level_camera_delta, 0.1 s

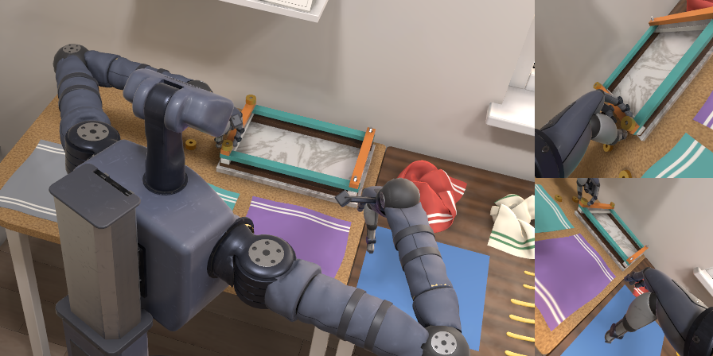R 310 1213 1144, 0 100 0, -4 0 100, 96, tips 15 -12 123, 21 106 124, 4 106 125, -13 107 122, -28 104 102. L 2 1276 1462, 0 100 0, -59 0 -81, 5, tips 2 -34 124, 29 -62 125, 6 -44 70, -10 -42 62, -22 -40 56. Base. Camera 2144, 5 69 72, 100 -8 0

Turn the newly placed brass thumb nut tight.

R500500500 L500500500500500500506t501506500i498496500m500500499r500500500l501500499 B500500500
